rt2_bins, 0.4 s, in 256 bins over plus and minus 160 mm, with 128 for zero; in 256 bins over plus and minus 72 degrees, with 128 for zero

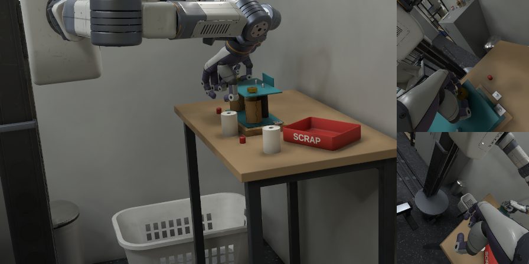R 372 -359 178, 0 0 -100, -40 92 0, 21, tips 16 21 107, 17 72 107, 6 44 74, -10 40 66, -21 39 59. L 544 101 114, 0 1 -100, 98 -21 0, 13, tips 17 -26 106, 17 -65 107, 6 -43 73, -10 -40 65, -21 -39 59. Base. Camera -4 -1795 540, 21 94 -28, 97 -24 -8

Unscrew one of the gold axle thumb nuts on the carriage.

0 128 128 128 128 128 128 197 128 128 128 128 128 128 128 128 128 128 128 128 128 128 128 129 129 128 128 128 206 255 129 124 127 129 132 127 128 128 126 128 128 126 129 127 127 128 128 128
